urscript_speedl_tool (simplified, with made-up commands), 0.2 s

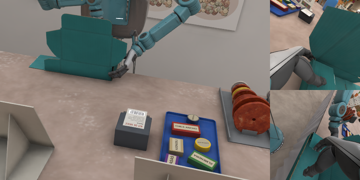R -124 620 1526, -36 93 5, 86 35 -38, 73, tips 15 0 125, 21 87 125, 4 90 125. L -40 676 1385, -92 39 1, -19 -47 86, 74, tips 16 -3 124, 21 -91 126, 4 -91 125. Base. Camera 747, 6 50 87, 99 -12 0

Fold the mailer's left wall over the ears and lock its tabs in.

right: speedl(in_tool([-0.002, 0.165, -0.073, -0.35, 0.08, -0.60]), a=5)
right: rq_move(61)
right: set_thumb([-0.004, -0.055, -0.002])
right: set_index([0.005, 0.046, 0.003])
right: set_middle([0.000, 0.000, 0.000])
left: speedl(in_tool([0.000, 0.000, 0.000, 0.00, 0.00, 0.00]), a=5)
left: rq_move(66)
left: set_thumb([-0.006, 0.003, -0.001])
left: set_index([0.000, 0.000, 0.000])
left: set_middle([0.000, 0.000, 0.000])
set_base([0.000, 0.000, 0.00])
